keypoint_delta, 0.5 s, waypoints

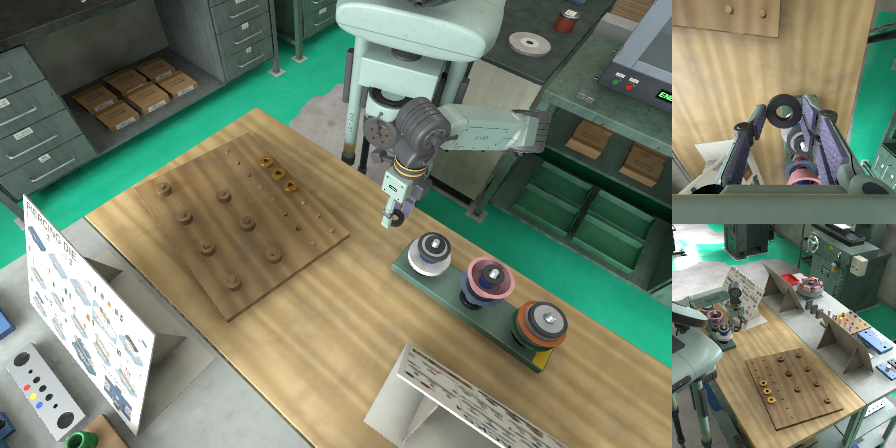R 160 638 471, 0 100 0, 70 0 72, 44. Base. Camera 835, 4 82 57, 100 -5 0

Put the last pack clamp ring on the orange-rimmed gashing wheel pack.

R669495393513500507491500492 B500500500
